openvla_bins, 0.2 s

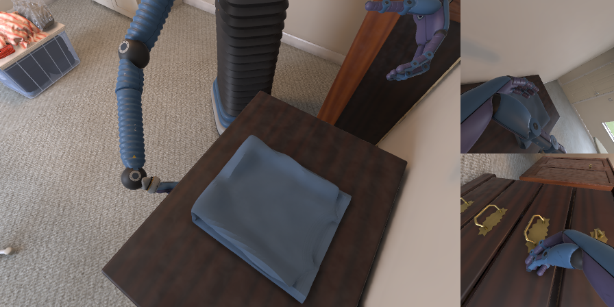R -171 222 935, 45 87 19, 82 -49 30, 0, tips 15 39 143, 25 47 143, 5 47 143, -10 41 135. L 296 -222 456, -94 35 -7, -35 -93 9, 116, tips 15 27 139, 23 -111 142, 6 -111 142, -11 -112 137. Camera 1007, 1 -52 -85

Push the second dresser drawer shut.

115 110 125 128 128 127 22 127 117 129 129 138 128 128 139 129 128 136 128 129 129 128 128 128 128 255 128 128 128 128 128 128 128 128 128 128 128 128
